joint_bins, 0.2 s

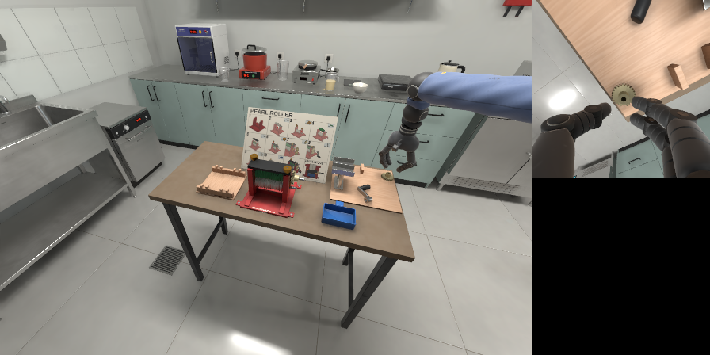R joints 104 44 -117 68 -75 7 74, 938 -550 82, 9 -11 -99, 77 64 0, 31, tips 0 -28 176, 15 26 178, -15 26 178. Torso joints 682. Base. Head 2 39. Camera 143 -4 649, 77 3 -63, 4 -100 -1

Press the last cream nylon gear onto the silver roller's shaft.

125 128 128 128 131 126 129 54 128 128 128 128 128 128 128 128 128 128 128 128 128 128 128
